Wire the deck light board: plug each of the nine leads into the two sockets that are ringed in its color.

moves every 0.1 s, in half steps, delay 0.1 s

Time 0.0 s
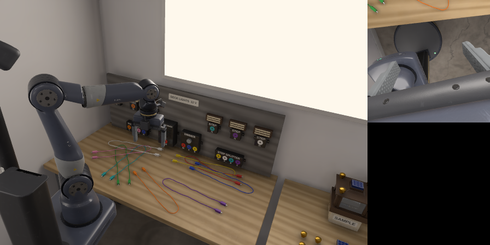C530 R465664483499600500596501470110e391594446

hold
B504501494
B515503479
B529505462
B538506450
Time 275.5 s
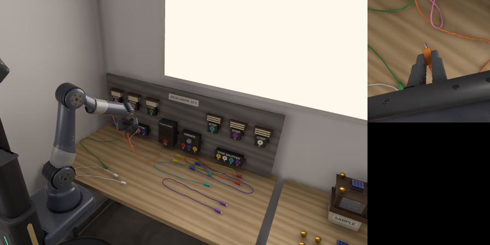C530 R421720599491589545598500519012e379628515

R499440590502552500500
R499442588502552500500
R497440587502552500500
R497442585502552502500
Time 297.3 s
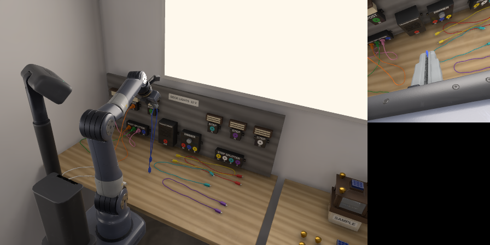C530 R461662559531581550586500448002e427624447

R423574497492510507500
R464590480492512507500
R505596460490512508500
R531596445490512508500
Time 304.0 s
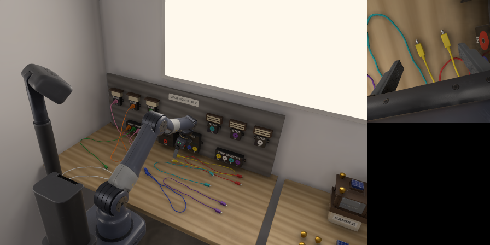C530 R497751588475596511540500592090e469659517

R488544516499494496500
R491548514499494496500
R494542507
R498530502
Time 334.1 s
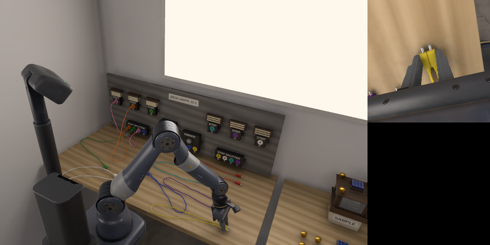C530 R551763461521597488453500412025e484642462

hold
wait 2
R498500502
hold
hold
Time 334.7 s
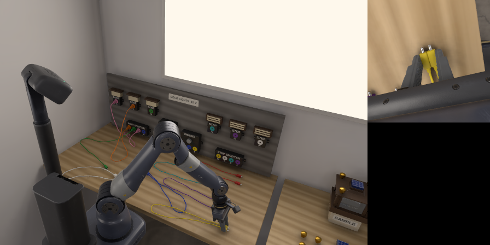C530 R551763462521597488453500412025e484642463

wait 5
R498498500500500500521
hold
hold
hold
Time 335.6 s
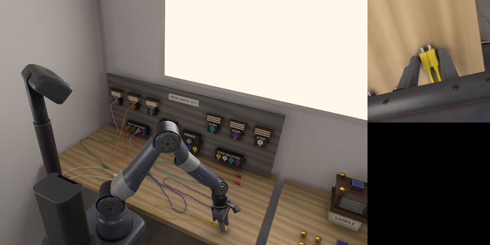C530 R551763462521597488453500412043e484642463

R498496502
R495484503
R493468503
R489454504
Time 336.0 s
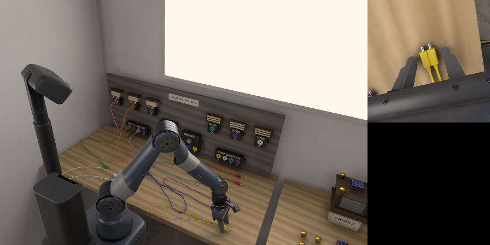C530 R550761462521597488453500412046e482640463

R486444507
R486436507
R487442505
R491466504
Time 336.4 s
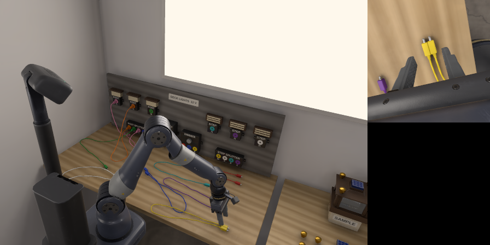C530 R548748463521597488453500412046e472635462

hold
hold
hold
R512502529501500496500
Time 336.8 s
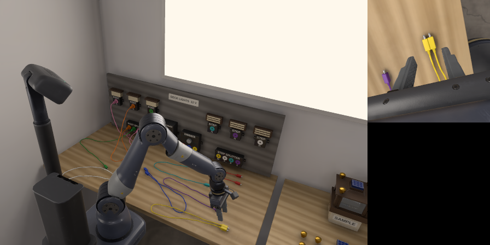C530 R547746464521597488453500412046e472634462

R523504561502498492497
R533504589502498490500
R540504605505498489500
R542504614505498489500
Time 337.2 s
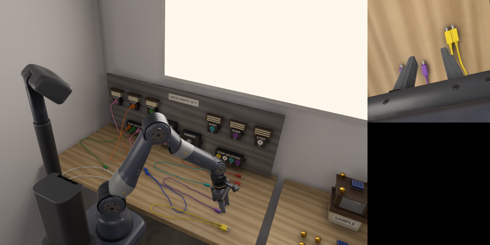C530 R554747481528596490454504411043e476637470

R543502618505498487496
R542500618503498484500
R542498618505496485500
R541500620505496485500
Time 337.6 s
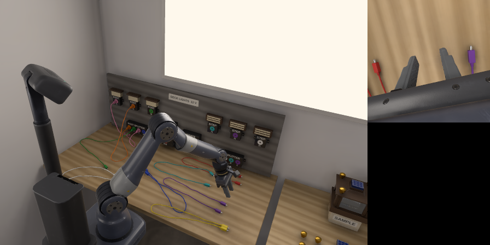C530 R564747507537592493456511411039e481644482

R542502616505498487497
R544506616505500489500
R545510612505498489500
R544514606502498490500
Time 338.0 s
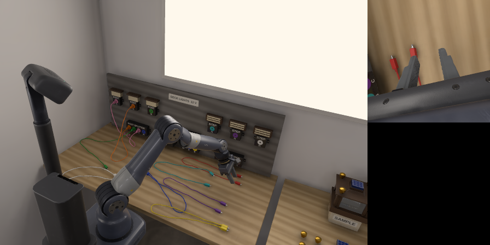C530 R574749533546589496458517411036e486655495

R540514597502500490500
R532510577504500493500
R521506554503498495497
R510502527
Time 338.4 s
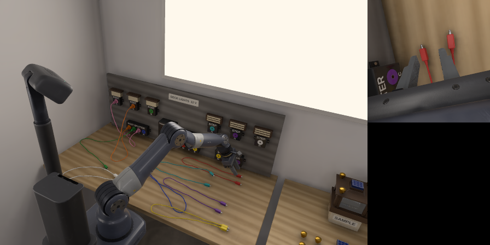C530 R581752550550587497460521411033e491667504

hold
R500498498
hold
hold
hold
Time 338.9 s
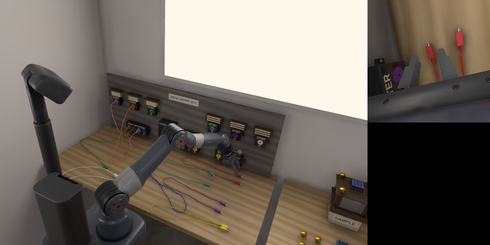C530 R582752552550586498460521411033e491668505

hold
hold
R498496498
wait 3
R506514501500502500494
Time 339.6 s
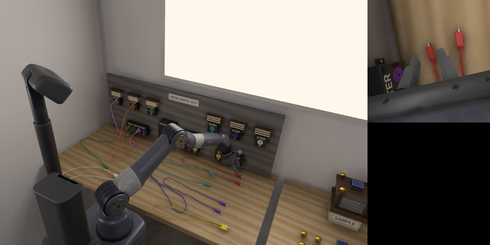C530 R582752551550586498460521411033e491668505

R512528503500502500488
R512538503
R510538502
R506534501
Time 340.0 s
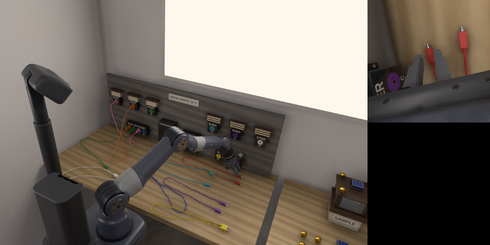C530 R584759552550586497459521411021e494675507

R502524500
R500512500
hold
hold
R498502500500500500479
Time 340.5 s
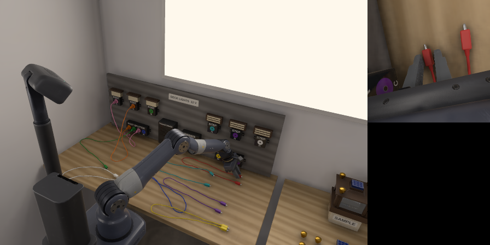C530 R585762552550586497459521411021e495677507

hold
hold
R500500500
hold
